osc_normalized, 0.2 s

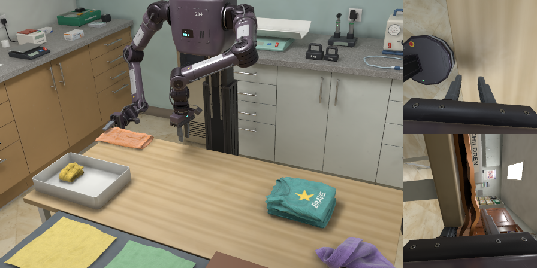R 485 -321 4, 100 5 -5, 5 0 100, 42. L 452 101 60, 0 0 -100, 99 -17 0, 32. Base. Camera 1883 1023 985, -76 -44 -47, -48 88 -5

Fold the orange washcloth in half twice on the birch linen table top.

[0.020, 0.001, 0.002, 0.000, 0.000, 0.000, 0.24, 0.000, 0.000, 0.000, 0.000, 0.000, 0.000, 0.41, 0.000, 0.000, 0.000]
